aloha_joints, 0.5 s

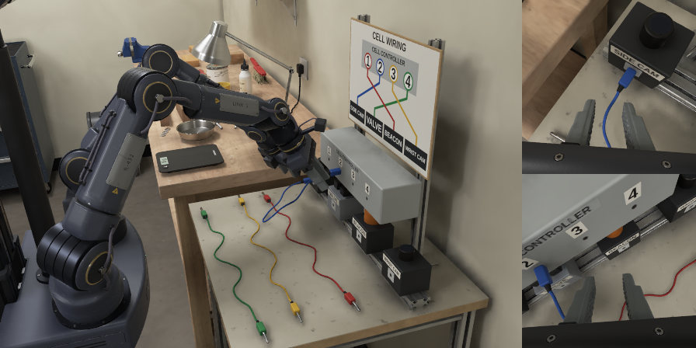R joints -45 49 -30 75 -21 41 63, 638 -25 210, 55 -9 -83, -41 -89 -18, 31. L joints -5 44 -5 85 -61 36 73, 641 265 101, 46 28 -84, 49 -87 -2, 31. Torso joints 511. Base. Camera 225 -1081 801, 21 87 -45, 96 -26 -5
[-0.090, 0.769, -0.087, 1.488, -1.071, 0.632, 1.272, 0.28, -0.782, 0.856, -0.526, 1.305, -0.361, 0.713, 1.105, 0.28, 0.511, 0.000, 0.000, 0.000]

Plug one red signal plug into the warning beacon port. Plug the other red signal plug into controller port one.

[-0.215, 0.811, -0.175, 1.448, -0.993, 0.835, 1.595, 0.28, -0.829, 0.884, -0.700, 1.381, -0.366, 0.778, 1.354, 0.28, 0.511, 0.000, 0.000, 0.000]
